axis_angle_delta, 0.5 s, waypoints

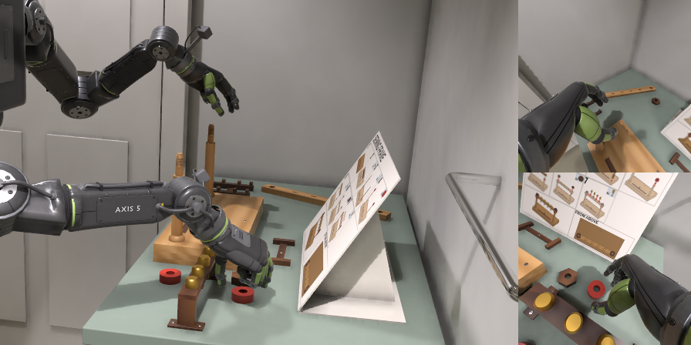R 591 -33 41, -6 35 -93, 98 18 0, 40, tips 15 9 125, 15 84 125, 6 43 75, -10 40 66, -21 39 59. L 458 465 270, 53 -13 -84, -28 -96 -3, 54, tips 15 -13 124, 24 -81 125, 7 -81 125, -10 -41 66, -22 -39 59. Base. Camera 736 -1162 547, -11 96 -25, 99 13 7

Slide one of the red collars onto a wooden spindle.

right position: -0.1 1.1 -2.5; rotation: 0.71 -0.70 0.05 0.4; gripper: 3.2; thumb: 0.0 0.7 0.0; index: 0.0 -0.6 0.0; middle: 0.0 0.0 -0.1; ring: 0.0 0.0 0.0; little: 0.1 0.0 0.0
left position: 0.0 0.0 0.0; gripper: 5.4; index: 0.0 0.0 0.0; middle: 0.0 0.0 0.0; ring: 0.0 0.0 0.0; little: 0.0 0.0 0.0
base: 0.0 0.0 0.0
